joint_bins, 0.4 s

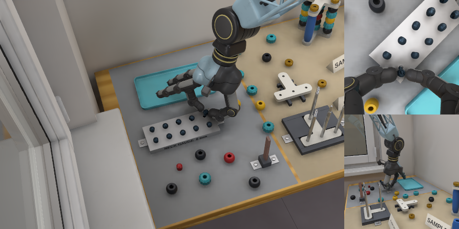R joints 4 47 32 104 -9 33 -23, 658 302 807, -8 29 -95, 65 74 17, 14, tips 0 -20 158, 30 125 157, 0 17 160, -30 124 157. Torso joints 447. Base. Camera -47 462 1715, 62 -6 -78, -19 -98 -8

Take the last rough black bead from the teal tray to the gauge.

149 147 144 114 153 151 98 24 128 128 128 128 128 128 128 128 128 128 128 128 128 128 128 128
